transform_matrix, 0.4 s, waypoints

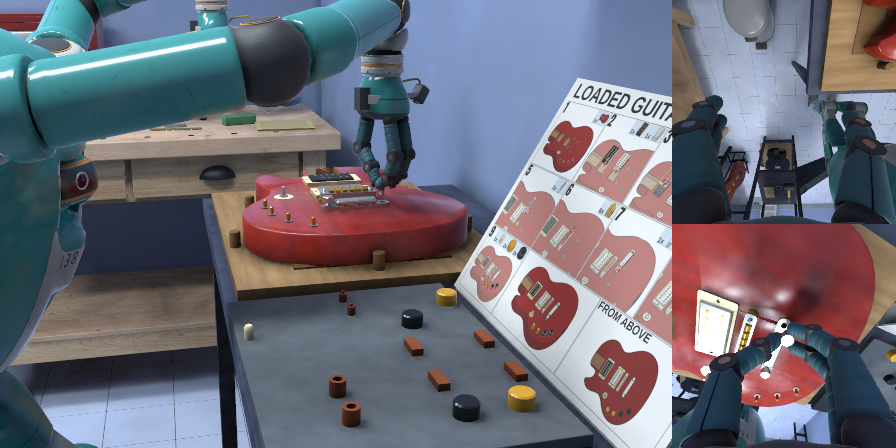R 578 22 948, 0 -2 -100, 51 -86 1, 6, tips 0 -11 145, 12 11 146, -12 12 146. L 341 417 1026, 0 0 -100, 0 -100 0, 126, tips 0 75 145, 12 -74 147, -12 -74 147. Base. Camera 366 -1059 1209, 13 95 -29, 99 -13 0
right matrix: 0.862 0.507 -0.001 0.578 0.507 -0.862 -0.016 0.022 -0.010 0.013 -1.000 0.948; gripper: 0.006; thumb: 0.000 -0.011 0.145; index: 0.012 0.011 0.146; middle: -0.012 0.012 0.146
left matrix: 1.000 -0.001 0.005 0.341 -0.001 -1.000 0.003 0.417 0.005 -0.003 -1.000 1.026; gripper: 0.126; thumb: 0.000 0.075 0.145; index: 0.012 -0.074 0.147; middle: -0.012 -0.074 0.147
base: 0.000 0.000 0.000

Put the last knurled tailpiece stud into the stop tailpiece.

right matrix: 0.863 0.505 0.000 0.578 0.505 -0.863 -0.015 0.022 -0.008 0.012 -1.000 0.945; gripper: 0.000; thumb: 0.000 -0.004 0.142; index: 0.012 0.006 0.144; middle: -0.012 0.006 0.143
left matrix: 1.000 0.000 0.005 0.341 0.000 -1.000 0.002 0.417 0.005 -0.002 -1.000 1.026
